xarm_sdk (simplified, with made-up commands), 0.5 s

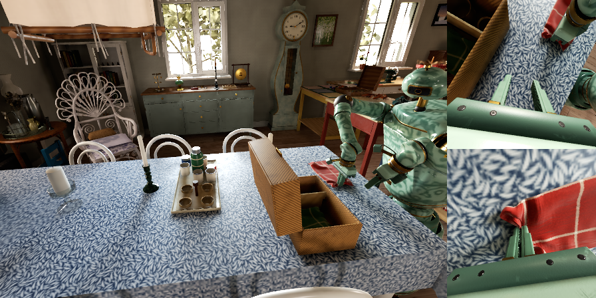R 427 74 14, 2 -5 -100, 27 -96 5, 3. L 407 303 174, 25 -36 -90, -84 -55 -1, 40. Base. Camera 857 1073 683, 16 -88 -44, -99 -17 -3
right.set_servo_cartesian([427.1, 73.9, 13.7, 177.2, -0.4, 15.6])
right.set_gripper_position(20)
left.set_servo_cartesian([407.0, 302.7, 173.8, -179.3, -26.2, -57.1])
left.set_gripper_position(309)
base.move(0.0, 0.0, 0.0)

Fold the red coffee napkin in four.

right.set_servo_cartesian([428.2, 70.2, 42.4, 179.5, 0.2, 17.0])
right.set_gripper_position(0)
left.set_servo_cartesian([407.3, 302.7, 173.6, -179.3, -26.2, -57.1])
